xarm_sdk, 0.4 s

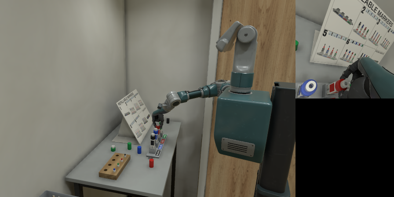R 521 -294 112, -1 0 -100, 97 -26 -1, 10, tips 10 28 125, 21 62 126, 6 45 70, -10 42 61, -22 41 55. Base. Camera 1 799 617, 46 -85 -26, -88 -48 1
arm.set_servo_cartesian([520.8, -293.6, 112.1, -179.7, 0.4, 74.9])
arm.set_gripper_position(90)
arm.move_thumb(9.7, 28.2, 125.1)
arm.move_index(20.5, 61.6, 126.4)
arm.move_middle(6.5, 45.0, 69.8)
arm.move_ring(-10.2, 41.5, 61.3)
arm.move_little(-22.2, 41.0, 55.1)
base.move(0.0, 0.0, 0.0)

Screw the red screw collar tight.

arm.set_servo_cartesian([520.4, -292.7, 112.3, -179.6, 0.4, 74.9])
arm.set_gripper_position(84)
arm.move_thumb(16.4, 26.1, 124.5)
arm.move_index(15.0, 63.9, 125.6)
arm.move_middle(6.5, 44.9, 68.9)
arm.move_ring(-10.2, 41.5, 61.5)
arm.move_little(-22.0, 41.0, 55.1)
base.move(-0.1, 0.1, 0.0)
